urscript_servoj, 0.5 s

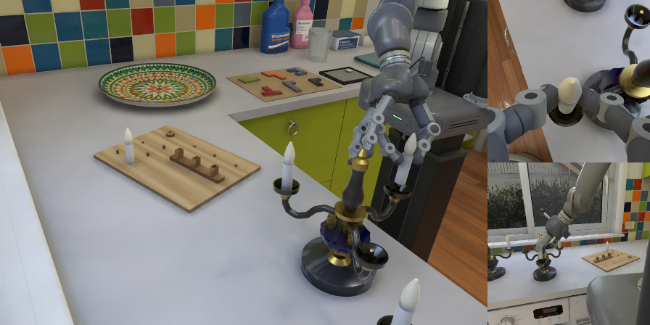R joints -37 -2 -7 141 75 31 -33, 402 341 232, 25 66 -71, 95 -31 4, 16, tips 0 -21 175, 30 95 177, 0 18 177, -30 94 176. Torso joints 835. Camera 1015 836 609, -40 -76 -50, -90 44 5
servoj([-0.6511, -0.0304, -0.1236, 2.4561, 1.3100, 0.5341, -0.5808])
rq_move(229)
set_thumb([0.000, -0.021, 0.175])
set_index([0.030, 0.095, 0.177])
set_middle([0.000, 0.018, 0.177])
set_ring([-0.030, 0.094, 0.176])
set_torso([0.835])

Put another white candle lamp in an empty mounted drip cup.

servoj([-0.6524, -0.0039, -0.1208, 2.4739, 1.4204, 0.5180, -0.6982])
rq_move(253)
set_thumb([0.000, -0.012, 0.172])
set_middle([0.000, 0.003, 0.171])
set_ring([-0.030, 0.095, 0.176])
